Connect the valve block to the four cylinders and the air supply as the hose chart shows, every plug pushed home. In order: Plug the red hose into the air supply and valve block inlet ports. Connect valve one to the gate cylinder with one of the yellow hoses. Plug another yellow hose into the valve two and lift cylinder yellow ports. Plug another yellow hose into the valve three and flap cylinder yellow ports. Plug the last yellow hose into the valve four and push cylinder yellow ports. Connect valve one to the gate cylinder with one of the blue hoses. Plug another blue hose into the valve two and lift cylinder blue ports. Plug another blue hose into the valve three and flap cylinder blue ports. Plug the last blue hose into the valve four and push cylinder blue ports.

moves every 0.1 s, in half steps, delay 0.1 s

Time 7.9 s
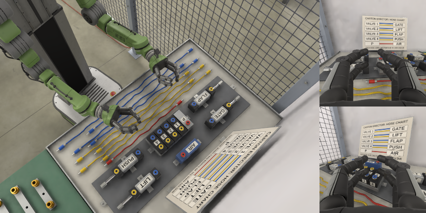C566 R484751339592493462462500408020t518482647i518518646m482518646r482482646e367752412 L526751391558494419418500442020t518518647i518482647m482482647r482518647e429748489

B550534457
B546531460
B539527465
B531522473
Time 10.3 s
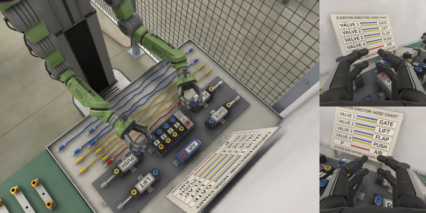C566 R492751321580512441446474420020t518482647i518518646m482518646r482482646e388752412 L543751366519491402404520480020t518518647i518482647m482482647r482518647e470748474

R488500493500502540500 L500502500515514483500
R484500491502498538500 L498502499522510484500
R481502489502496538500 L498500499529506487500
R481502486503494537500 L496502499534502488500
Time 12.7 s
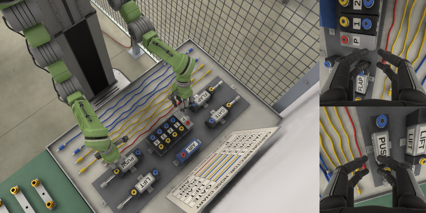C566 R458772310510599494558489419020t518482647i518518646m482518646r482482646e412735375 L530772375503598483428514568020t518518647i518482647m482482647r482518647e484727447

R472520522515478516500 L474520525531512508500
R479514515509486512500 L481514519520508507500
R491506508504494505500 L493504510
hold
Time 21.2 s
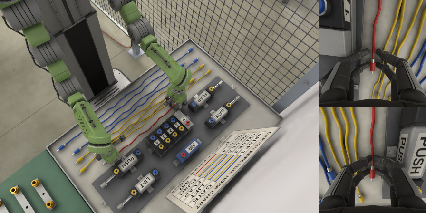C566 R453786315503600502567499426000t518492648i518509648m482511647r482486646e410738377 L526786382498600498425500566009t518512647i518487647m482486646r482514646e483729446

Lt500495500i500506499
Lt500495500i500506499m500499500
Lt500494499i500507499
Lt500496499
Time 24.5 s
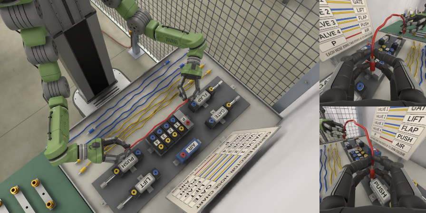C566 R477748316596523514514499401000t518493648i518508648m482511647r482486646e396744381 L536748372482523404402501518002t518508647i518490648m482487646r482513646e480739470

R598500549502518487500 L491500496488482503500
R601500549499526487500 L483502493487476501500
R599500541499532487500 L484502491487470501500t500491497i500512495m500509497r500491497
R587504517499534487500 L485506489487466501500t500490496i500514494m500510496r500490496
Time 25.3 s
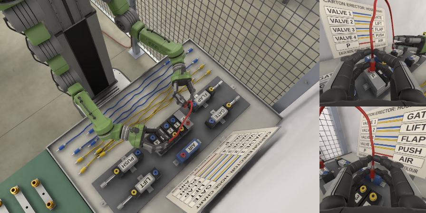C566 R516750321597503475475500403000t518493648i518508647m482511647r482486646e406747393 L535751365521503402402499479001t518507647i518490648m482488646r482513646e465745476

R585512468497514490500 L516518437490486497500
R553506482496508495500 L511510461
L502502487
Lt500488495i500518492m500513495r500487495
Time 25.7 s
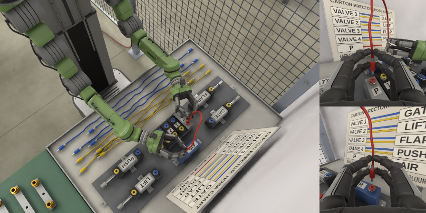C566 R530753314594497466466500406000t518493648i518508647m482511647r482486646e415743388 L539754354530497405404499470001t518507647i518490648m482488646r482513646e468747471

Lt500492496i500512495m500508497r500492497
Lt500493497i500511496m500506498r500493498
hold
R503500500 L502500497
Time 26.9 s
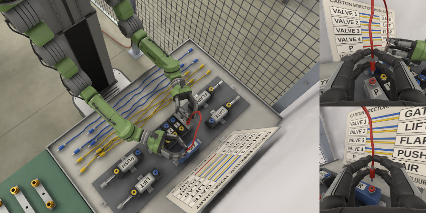C566 R531752314594496466466500406000t518493648i518508647m482511647r482486646e415742388 L539754354529497404404499471002t518507647i518490648m482487646r482513647e468747471

R498512503500498500500 L499512502
R496526505 L496526502500498497500
R496528502e506488492 L496528502
R496520502 L499520502
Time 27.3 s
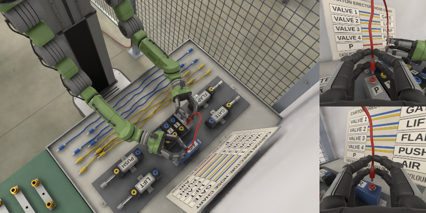C566 R530756315594497467467500406000t518493648i518508647m482511647r482486646e416741387 L539758354530496405405500470002t518507647i518490648m482487646r482513647e468747471

R496516505 L499516502
R498516506 L495518504
R499508504
hold
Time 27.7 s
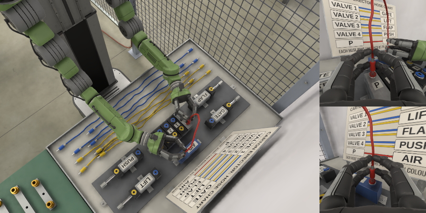C566 R530759315594496467466500406000t518493648i518508647m482511647r482487646e416741387 L538761354530496405405500470002t519507647i518490648m482487646r482513647e469748470

Lt500491496i500513494m500509496r500491496
L500502500t500492497i500512495m500508497r500492497
R498504503t500519491i500476487m500478489r500521490 L500504500t500489495i500516493m500512495r500488495
R498512503t500527484i500465477m500466480r500533481 L499510502502500501500t500482491i500525487m500521490r500479490
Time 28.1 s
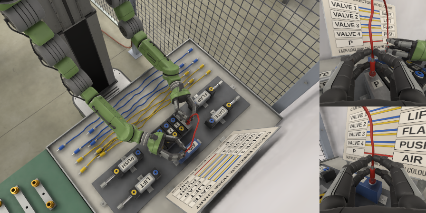C566 R530760315594496466466500406000t518493648i518508647m482511647r482487646e416741387 L538761354530496405405500470002t519507647i518490648m482487646r482513646e469748470

R498520503503500502500t500532479i500458469m500460472r500540474 L499516502t500475485i500536477m500532481r500468481
R499528502504500505500m500459472 L499526502504500501500t500471481i500541471m500537476r500463476
R500534503r500540474 L499534502506500502500t500470480i500542469m500538475r500461474
R498538503502500507500i500459469 L499532502506500502500
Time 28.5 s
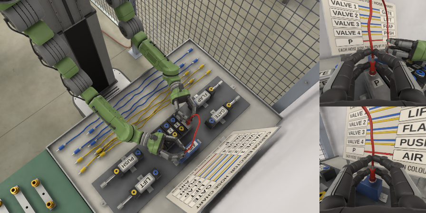C566 R530761315594497467467500406000t518493648i518507647m482511646r482488646e418740385 L538763354530497405405501470000t518506647i518491647m482489645r482512646e470748469

R498546503504500508500 L498538503508500503500m500538475
R499548502 L499540502
R500542500 L500538500
hold
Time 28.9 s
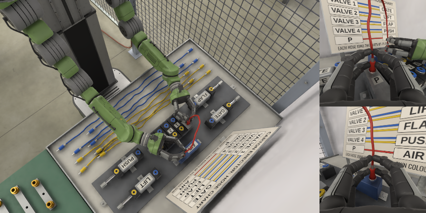C566 R530763315594497467467499406000t518493648i518507647m482511646r482488646e419739384 L538765354530498405405501470000t518506647i518491647m482489645r482512646e470748469

L500536500506500505500
hold
hold
hold
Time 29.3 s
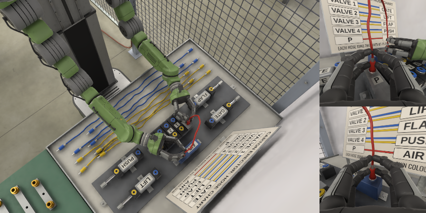C566 R530763315594497467467499406000t518493648i518507647m482511646r482488646e419739384 L538765354530498405405501470000t518506647i518491647m482488646r482512646e470748469

R500516500504500505500 L500514500503500502500
R500494500503500502500 L500494500500500503500
R500492500 L500492500
R499492502
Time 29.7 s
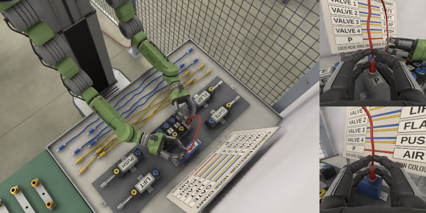C566 R530763315594498467467500406000t518493648i518507647m482510646r482488646e417741386 L539764354530498405405500470000t518506647i518491647m482489645r482512646e469748470

L498492503
hold
hold
hold
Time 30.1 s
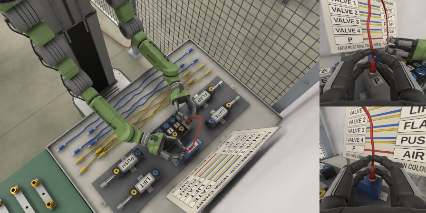C566 R530762315594499467467500406000t518493648i518507647m482511646r482488646e416741387 L538764354530499405405500470000t518506647i518491647m482489645r482512646e469748470

R499496502m500460472r500539474 L499496502i500542470m500537475r500462475
R498498503t500523485i500469479m500469481r500530482 L499498502t500479487i500532480m500529484r500471483
R495498504t500504495i500492494m500490495r500511495 L496498505t500497496i500510493m500510495r500490495
R488498506t500491499i500509499m500505500r500496500 L496498512t500510500i500494499m500495501r500504501
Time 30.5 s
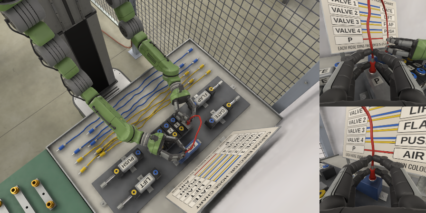C566 R530762315594498467467500406000t518492647i518507647m482511647r482487646e416741387 L538764354530498405405500470001t518508646i518490647m482488646r482512646e469748470

R458492516t500489500i500512500m500507500r500494501 L488492536500502500500t500511500i500491500m500493501r500506501
R426486530500502500500t500489500i500513501m500507500r500494500 L478484563t500512501i500490500m500493501r500506500
R408484544493506502500t500495500i500507501r500496500 L473482574504506495500t500505500i500494500m500496500r500504500
R409484553488508506500i500501500m500502500r500499500 L474482570505510489500t500501500i500498500m500499500r500501500
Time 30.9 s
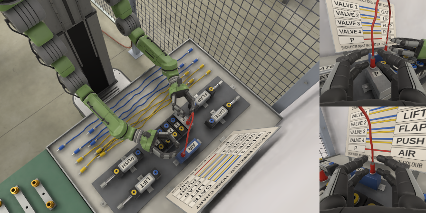C566 R517760321594499465465498406023t518480646i518519647m482518647r482481646e404748397 L535761365528499404404502472022t518520646i518481646m482482647r482518647e462748478

R422490559485506517500t500501500 L478486553512510487500t500498500
R434492563485506527500m500499500 L482488539522510484500
R439492559486504532500t500501500e437510563 L486490529531510485500i500501500
R437492555490504535500e444508556 L492492528533510489500
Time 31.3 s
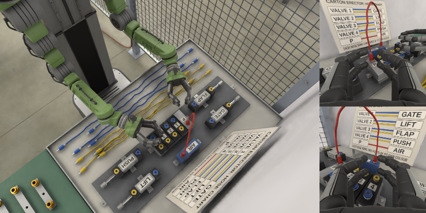C566 R502758334591512461463482409021t518481646i518518646m482518647r482481647e389751412 L531759375521511403403516480020t518518646i518481646m482482646r482518647e457746483

R437494548493502537500e452502545 L497490528533510489500
R442494539494500538500e466496532 L503490527534510488500
R451496519494498538500e485496514 L511492528535510489500
R460498500496496536500e504498498 L522496531534510490500
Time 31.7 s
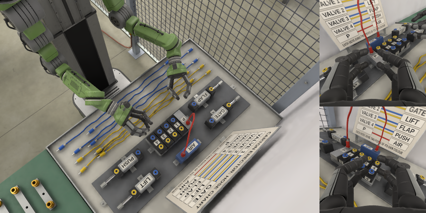C566 R490758341585534459469468410020t518482646i518518646m482518647r482481647e381751419 L531758381516533407404527493020t518518646i518482646m482482646r482518647e458743482

R462500484497494538500 L532498534534508490500
R465502474497490538500 L542500538534508490500
R465504467499488539500 L546502542534510490500
R462508464499488539500 L550504544534510490500
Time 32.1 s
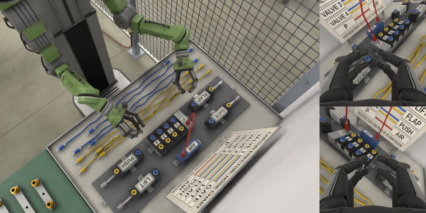C566 R482759336575554463485459410020t518482646i518518646m482518647r482482647e386751414 L540759389514554417406534507020t518518646i518482646m482482646r482518647e465740478

R460510463500488537500 L548510545533510492500
R460514463501486536500 L548514545533510492500
R463514466501484536500 L545514540533512492500
R465514470501484536500 L542514538535512493500
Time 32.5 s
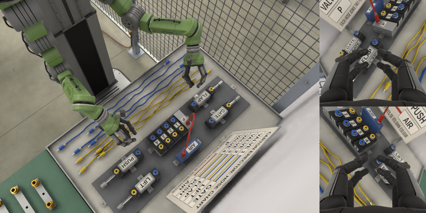C566 R473762329562573470505458409020t518482646i518518646m482518647r482482647e393749404 L550762399511572431410536523020t518518646i518482646m482482646r482518647e476736474

R470514473501484536500 L535514533534512495500
R472514477502484534500 L532512531534514495500
R469512478502482534500 L531512532534514495500
R467510478505482534500 L530512537532514496500
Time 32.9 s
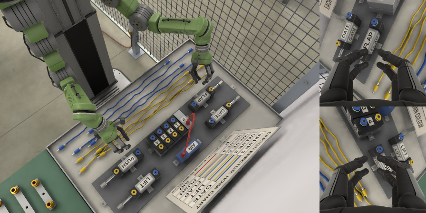C566 R466766323545586478527463411020t518482646i518518646m482518647r482482647e399745395 L558766406508586450414532541020t518518646i518482646m482482646r482518647e485732470

R464512481506482532500 L528512540532516496500
R462512484506480532500 L524510542533516499500
R461512486509480532500 L522510541532516501500
R464510488510480530500 L519510539532516501500
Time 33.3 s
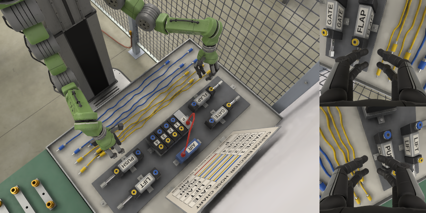C566 R458769320526596488547477415020t518482646i518518646m482518647r482482647e404741386 L564769416504596471421521557020t518518646i518482646m482482646r482518647e493727466

R467510491510478530500 L514512535532518501500
R472514494512478528500 L510512530530518502500
R474518498512478524500 L505518526526518505500
R477522501512478521500 L501522523522518504500
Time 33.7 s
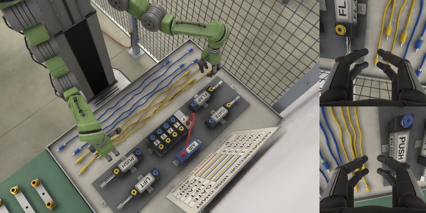C566 R451772318507600499564495423020t518482646i518518646m482518647r482482647e407736380 L567773423499600492429505570020t518518646i518482646m482482646r482518647e499724462

R486514502506486512500 L499514514513512502500
R493504502502496504500
hold
R498498503
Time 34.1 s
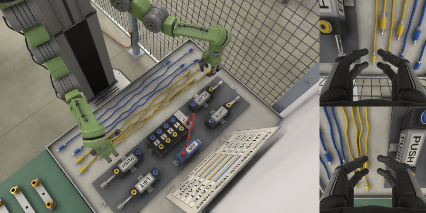C566 R449775318502600503568501427020t518482646i518518646m482518647r482482647e408735379 L567775425498600498433500574020t518518646i518482646m482482646r482518647e500723461

hold
hold
L497500500
R497500500 L496500502
R496500502
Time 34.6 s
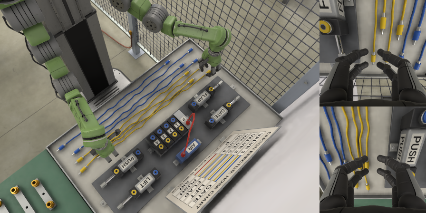C566 R449775318502600503568501427020t518482646i518518646m482518647r482482647e408735379 L567775425498600498433500574020t518518646i518482646m482482646r482518647e500724461

hold
hold
hold
R487504515500504500500t500502499i500497499m500497499r500503499 L496514502501498498500t500499500i500502500m500502500r500497500
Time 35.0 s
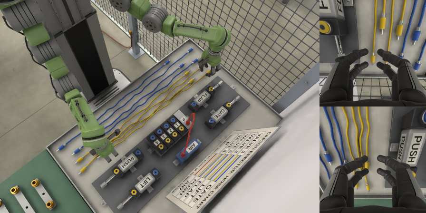C566 R449775319502600503568501427020t518482646i518518646m482518647r482482647e408735379 L566775425498600498433500574020t518518646i518482646m482482646r482518647e500724461

R477510525498506499500t500508497i500488496m500488496r500512496 L496528502t500493498i500510497m500510497r500489497
R480516520498506499500t500502499i500496499m500496499r500504499 L496534502t500498499i500502499m500502499r500497499
R491522508498506499500t500508498i500488496m500488496r500512496 L499528502t500493498i500510497m500510497r500490496
R500528500500504500500t500497502i500505502m500506502r500495502 L499524502t500503502i500496502m500496502r500505502
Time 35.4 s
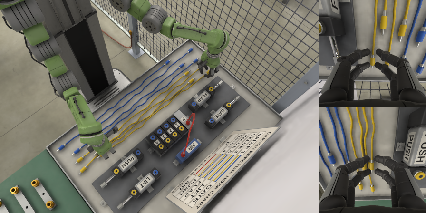C566 R446778322502600502565500424009t518486645i518511644m482511644r482489644e405739384 L566781425498600498432500573010t518514645i518487645m482487645r482512645e499726461

R502528497 L499518502r500505502
R501520498i500508503m500508503 L497514500t500504501
R500512500 L497510500
R502506497500494500500 L497510500
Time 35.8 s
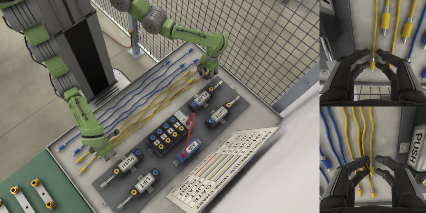C566 R446783321502600502565500424015t518484646i518515646m482516646r482485646e405740384 L566785425498600498432500574015t518516647i518484646m482484647r482516647e498727462

R508502493500488500500 L499508502
R514500488498484499500
R518500486498484499500
R515498489500490500500
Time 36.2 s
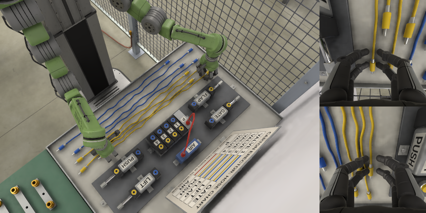C566 R449784319502600502571500430016t518484646i518516646m482516647r482484646e407738381 L566786425499600498432500573016t518516646i518484647m482484647r482516646e498728462

R509500494
R502504501
R495508506
R494510505r500500501
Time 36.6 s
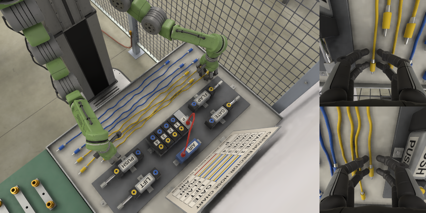C566 R450784318502600502573500432016t518484646i518516646m482516647r482484646e408738380 L566786425499600499432500573016t518516646i518484647m482484646r482516646e498728462

R496510502
R500506500
hold
hold
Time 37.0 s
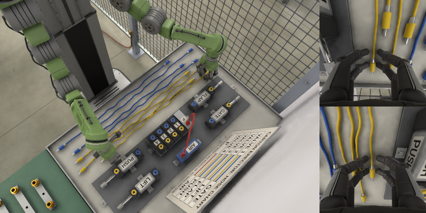C566 R450786318502600502573500432016t518484646i518516646m482516647r482483647e408739381 L566786425499600498432500573016t518516646i518484647m482484646r482516646e498728461

Rt500505500i500495500m500495500r500505500 Lt500496500i500505500m500504500r500496500
Lm500505500
Rt500505500i500495500m500495500r500505500 Lt500496500i500505500r500496500
Rt500505500i500495500m500499500r500501500 Lt500496500i500505500m500499500r500501500
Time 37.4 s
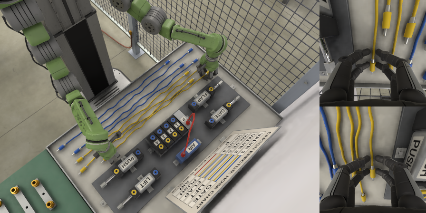C566 R450786318502600502573500432007t518489647i518512647m482513647r482485647e408738381 L566786425499600498432500573008t518512646i518488647m482486647r482514647e499728461

Rt500505500i500495500m500500499r500500499 Lt500496500i500505500m500499500
Rt500505500i500495500 Lt500496500i500505500
Rt500506500i500494500 Lt500495500i500506499
Rt500507499i500493499m500501500r500499500 Li500506499
